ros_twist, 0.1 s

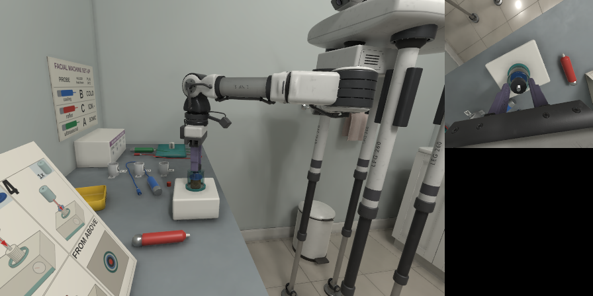R 724 102 145, 0 0 -100, 28 96 0, 39. Base. Camera 791 715 367, -22 -94 -26, -98 21 5

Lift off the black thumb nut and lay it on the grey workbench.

twist: {linear: {x: 0.000, y: 0.000, z: 0.000}, angular: {x: 0.00, y: 0.00, z: 0.00}}
gripper: {position: 0.000}
cmd_vel: {linear: {x: 0.000, y: 0.000}, angular: {z: 0.00}}
